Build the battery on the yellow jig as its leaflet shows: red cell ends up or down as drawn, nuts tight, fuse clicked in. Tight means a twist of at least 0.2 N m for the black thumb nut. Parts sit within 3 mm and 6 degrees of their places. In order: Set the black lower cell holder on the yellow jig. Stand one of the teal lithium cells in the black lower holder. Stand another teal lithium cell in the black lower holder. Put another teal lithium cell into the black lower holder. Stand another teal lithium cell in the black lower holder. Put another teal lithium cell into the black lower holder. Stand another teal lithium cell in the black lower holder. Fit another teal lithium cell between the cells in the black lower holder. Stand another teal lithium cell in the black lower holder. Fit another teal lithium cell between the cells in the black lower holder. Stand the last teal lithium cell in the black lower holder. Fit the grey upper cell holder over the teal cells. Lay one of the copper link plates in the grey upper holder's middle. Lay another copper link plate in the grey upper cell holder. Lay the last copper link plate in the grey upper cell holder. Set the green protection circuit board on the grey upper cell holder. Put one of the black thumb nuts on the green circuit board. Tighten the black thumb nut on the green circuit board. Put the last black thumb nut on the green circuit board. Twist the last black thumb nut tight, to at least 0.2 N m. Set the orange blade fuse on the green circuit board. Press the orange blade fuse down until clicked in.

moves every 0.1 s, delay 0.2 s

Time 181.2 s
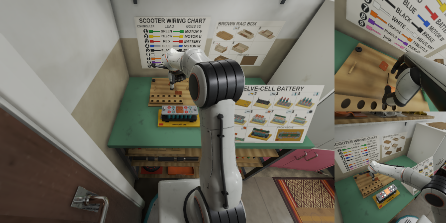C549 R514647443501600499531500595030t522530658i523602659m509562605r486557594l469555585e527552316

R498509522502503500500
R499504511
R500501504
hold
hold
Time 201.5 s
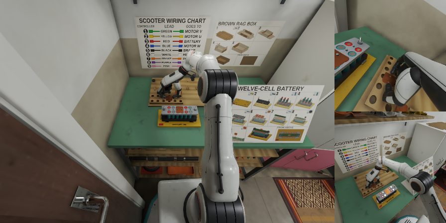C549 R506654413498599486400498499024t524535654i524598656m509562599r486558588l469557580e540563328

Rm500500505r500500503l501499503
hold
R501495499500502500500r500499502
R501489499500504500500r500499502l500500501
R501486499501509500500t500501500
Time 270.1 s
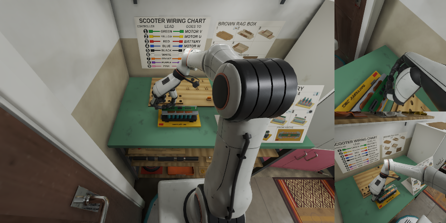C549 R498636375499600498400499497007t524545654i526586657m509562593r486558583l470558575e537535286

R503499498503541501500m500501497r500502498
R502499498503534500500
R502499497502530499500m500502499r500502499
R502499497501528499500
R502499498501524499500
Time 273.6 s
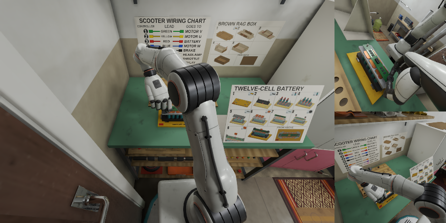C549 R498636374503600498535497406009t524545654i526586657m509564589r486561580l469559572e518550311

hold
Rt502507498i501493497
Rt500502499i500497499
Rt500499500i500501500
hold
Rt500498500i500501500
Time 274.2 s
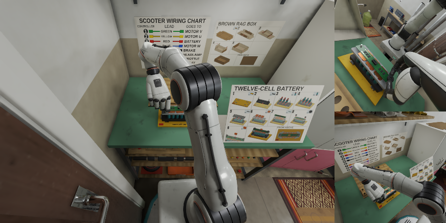C549 R498636374501600498532497405011t524544654i526588657m509564589r486561580l469559572e519551311

Rt500497500i500502500
Rt500496500i500503500
Rt500498500i500503499
Rm500500501r500500501l500500501
Ri499502499m500499507r500496504l500499502
R501499499500497500500i499501500m500499508r500497509l501497507
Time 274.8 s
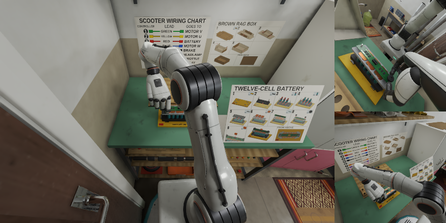C549 R498636374501600498532497405016t524541654i525592657m509564589r486560580l469559573e519551311

R501498498501479500500i499500500m500500508r500499506l501498504
R501497498501459500500m500499508r500500504l501498507
R501497497500449500500t500500501m500499507r500500503l501499506
R502498498500448500500m500500503
R502498498500447499500m500500502r500500503
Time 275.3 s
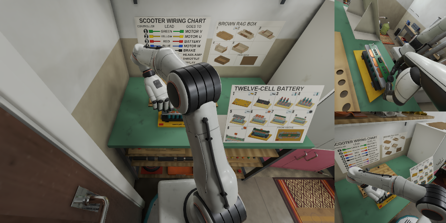C549 R498636374501600499574498433016t524541654i524593656m509562603r486557589l470556582e516547304

R502498498501447499500r500500503l500500501
R502498499501447500500r500500503
R503498499501449500500m500500501
R502498499501448500500
R502498499501448500500
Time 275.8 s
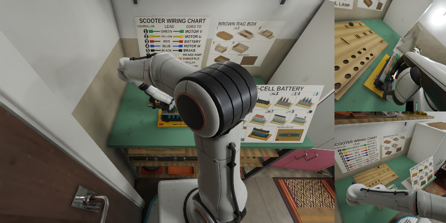C549 R499636374502600500597498525016t524540655i524593656m509562605r486557593l470556584e523535282

R502498499501449501500
R503499499501453501500
R503499499502458501500
R502499499502464502500
R501498499501468502500
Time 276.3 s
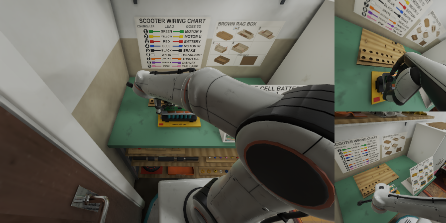C549 R499636374502600501541499591016t524541655i524593656m509562605r486557594l470556584e539531260

R501498500501472501500
R501498500501479501500
R501499500501483502500
R501499500501484502500
R502499500500484501500
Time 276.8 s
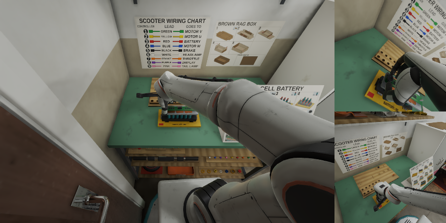C549 R499635374501600501494499600016t524541655i524593656m509562605r486557594l470556584e542531252

R501499500500484501500
R501499501500484501500
R501499501500484501500
R500499500500484501500
R500500500500484502500
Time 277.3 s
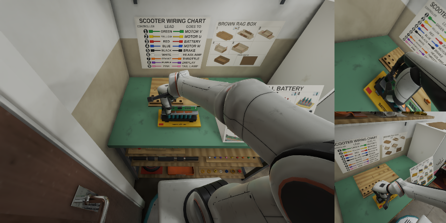C549 R499635374500600502464499593016t524541655i524593656m509562605r486557594l470556584e541531252

R501499500500484502500
R501499501500484501500
R500499501500485501500
R500500500500481501500
R500499500500476501500
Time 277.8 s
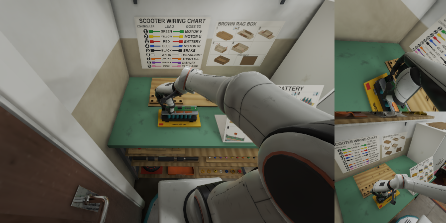C549 R499635375499600502438498578016t524541655i524593656m509562605r486557594l470556584e540531257

R500499501500472501500
R500499501499470501500
R500500501499464501500
R500500500499458500500
R500500500498454500500
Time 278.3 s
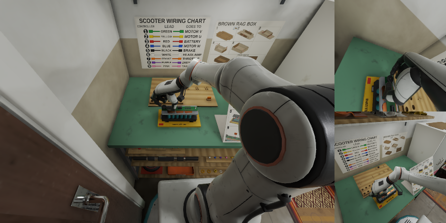C549 R498635375498600502406498534016t524541655i524593656m509562605r486557594l470556584e538532272

R500501500498450500500
R500502501498448500500
R500503500498449499500
R499503500497463499500
R500502500497485499500
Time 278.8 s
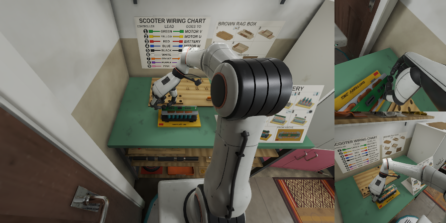C549 R498635375497600501417498445016t524541655i524593656m509562605r486557594l470556584e535540299

R501500499
hold
Rt500501500i500499500
Rt500505500i501495500
hold
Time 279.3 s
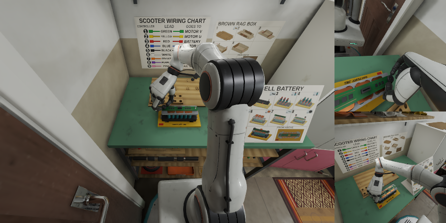C549 R498636375498600498425498434015t524541655i524593656m509562605r486557594l470556584e533543303

Ri501495500
Rt500498499i500499499
Rt500502498i500496498m500500498r500500498l501500499
Rt501506496i501492496m500499495r500500496l501500496
Rt501509497i502490496r500500496
Rm500500495r500500496l501501496
R502498499500515500500t501509497i502490496m500500495r499500496l501501496
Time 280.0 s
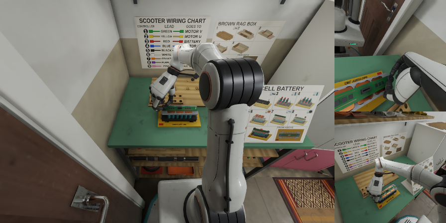C549 R498636375498600498425498434008t525545653i525587656m509561602r486557591l470556582e533543303

R502498499500536499500i501490496m500500496r499500496
R503498499500549500500m500500496r500501496l500501497
R503498499501552500500m500500496r500501496l500501497
R503498499502551500500t501509497m500500496r500501496l500501497
R503498498502549500500m500501496l500501497
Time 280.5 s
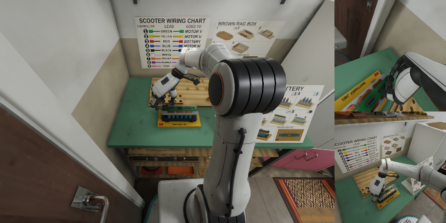C549 R498636375499600497402498482007t525546654i525587656m509561594r486557584l470557576e537536288

R503498498502543501500r499502498
R503498498503535500500
R502499498503531500500m500502499r500502499l500501499
R502499498502528499500
R503499498501524499500r500502499
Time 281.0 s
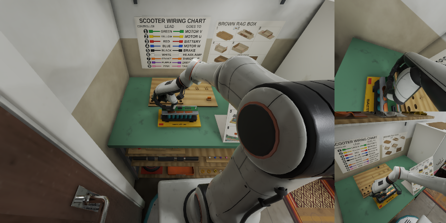C549 R499636375498600499419499558008t524546654i525587656m509563590r486559581l469559573e539531264

R502499499501520499500
R502499499501517500500
R502500498501516500500
R503500498501517499500
R503500498501517499500
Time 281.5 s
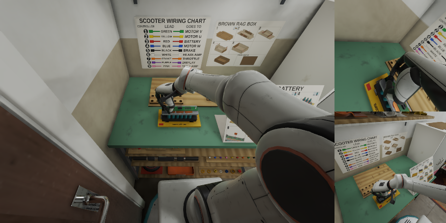C549 R499636375498600500448499585009t525546654i525587656m509564589r486561580l469560572e540531255

R502500499501516499500
R502500499500516499500
R502500498500516500500
R502500499500516500500
R502500499500516499500
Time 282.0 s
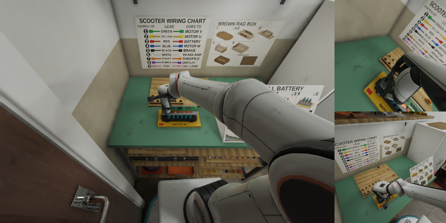C549 R499636374499600501477499597008t525546654i525587656m509564589r486561580l469560572e542531252

R502500499500516499500
R502500499501517499500
R502500499500521499500
R502499499500527499500
R502499499500531499500
